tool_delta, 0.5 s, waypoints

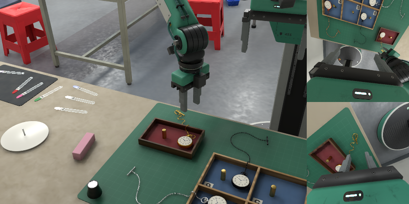R 82 588 839, 0 100 0, 74 0 67, 45. L 249 349 696, 0 100 0, -92 0 39, 110. Camera 650, -3 57 82, 100 5 0

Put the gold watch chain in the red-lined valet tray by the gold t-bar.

R495496510501499498500 L500500500500500500500
